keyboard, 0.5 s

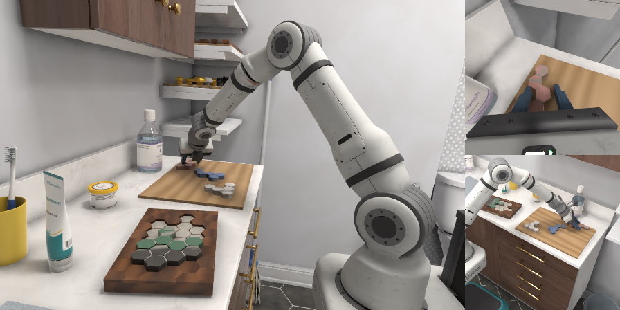R -140 286 1031, -26 69 67, 93 0 36, 46. Camera 1213, 1 24 97, 100 -6 0

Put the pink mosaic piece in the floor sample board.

> x26
